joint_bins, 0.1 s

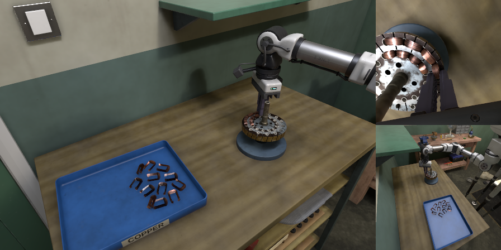R joints 55 94 -83 89 -85 97 -47, 789 -99 95, 0 1 -100, 99 -14 -1, 7. Torso joints 560. Base. Camera 202 284 522, 79 -18 -58, -26 -97 -5

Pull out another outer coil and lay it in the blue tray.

132 119 134 129 127 127 125 0 132 128 128 128
